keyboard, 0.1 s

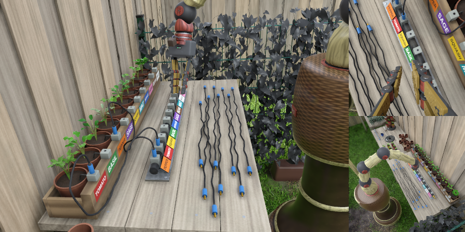R -11 392 999, -15 95 -29, -89 0 46, 22. Base. Camera 579, -3 45 89, 100 7 0

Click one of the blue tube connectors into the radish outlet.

> d7 f6 w28 i1 q1
